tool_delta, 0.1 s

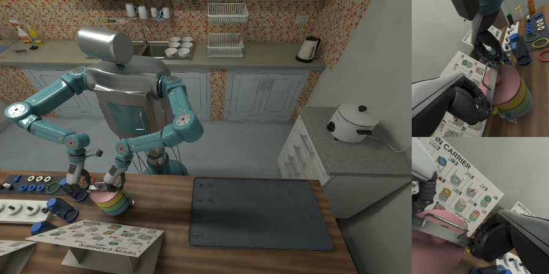R -561 783 406, 1 100 1, -32 1 -95, 19, tips 15 30 124, 21 64 125, 4 65 125. L -405 782 410, 1 100 0, 67 0 74, 19, tips 16 -31 124, 21 -65 126, 4 -63 125. Base. Camera 991, 0 74 67, 100 0 0

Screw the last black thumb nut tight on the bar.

R500501498499500532485t501511497i499492497m500495498 L501499499500501532485t499487496i499512497m500505498 B500500500
